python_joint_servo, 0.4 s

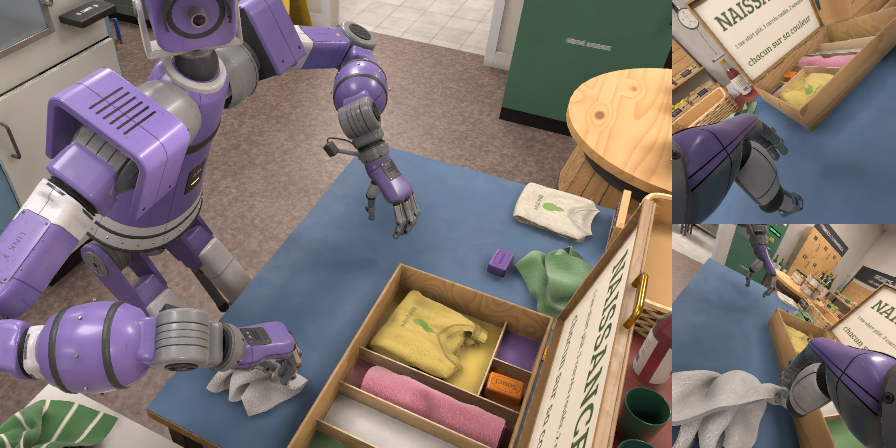R joints 2 66 16 129 90 -58 -35, 359 -247 893, 5 11 -99, 53 84 13, 0, tips 17 44 122, 22 58 126, 4 55 124, -13 51 122. L joints 56 71 -52 144 35 -65 55, 374 171 878, -2 -5 -100, -95 31 0, 57, tips 15 -11 125, 21 -82 125, 4 -83 126, -12 -83 122. Torso joints 418. Base. Camera 696 -706 1699, -33 67 -66, 89 45 0
right.servo_j([0.031, 1.144, 0.284, 2.246, 1.578, -1.006, -0.610])
right.gripper.move(0.000)
right.move_thumb(0.017, 0.044, 0.122)
right.move_index(0.022, 0.058, 0.126)
right.move_middle(0.004, 0.055, 0.124)
right.move_ring(-0.013, 0.051, 0.122)
left.servo_j([0.970, 1.242, -0.908, 2.508, 0.612, -1.132, 0.962])
left.gripper.move(0.057)
left.move_thumb(0.015, -0.011, 0.125)
left.move_index(0.021, -0.082, 0.125)
left.move_middle(0.004, -0.083, 0.126)
left.move_ring(-0.012, -0.083, 0.122)
torso.move(0.418)
base.move(0.000, 0.000, 0.000)

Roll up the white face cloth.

right.servo_j([-0.003, 1.136, 0.347, 2.335, 1.505, -1.004, -0.470])
right.move_thumb(0.021, 0.079, 0.100)
right.move_index(0.019, 0.031, 0.113)
right.move_middle(0.005, 0.044, 0.119)
left.servo_j([0.970, 1.242, -0.908, 2.509, 0.612, -1.133, 0.962])
left.move_thumb(0.015, -0.010, 0.125)
